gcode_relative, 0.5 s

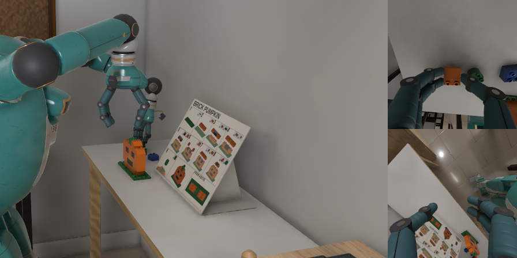R 338 -307 326, 1 1 -100, -92 39 -1, 56, tips 0 -37 146, 12 36 147, -12 36 147. L 467 468 36, -20 -5 -98, 28 -96 -1, 27, tips 0 22 145, 12 -22 147, -12 -22 147. Base. Camera 234 -1679 681, 20 94 -26, 98 -19 4

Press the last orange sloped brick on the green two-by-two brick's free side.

T2 G91 G1 X-21.3 Y-76.2 Z56.6 A0.0 B-0.1 C31.1 S12.4
